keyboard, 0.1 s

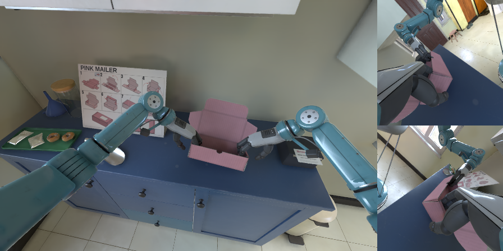R 227 481 338, -9 100 1, -98 -9 17, 39, tips 15 21 124, 21 76 126, 4 75 125. L -6 482 377, 8 100 -2, -98 8 17, 24, tips 16 -33 122, 21 -71 125, 4 -72 125. Base. Head 10 44. Camera 1361, 0 69 72, 100 0 0

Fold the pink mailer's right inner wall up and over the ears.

R> x13 L> z12 thumb 0 3 0 index 0 -1 0 middle 0 -2 0
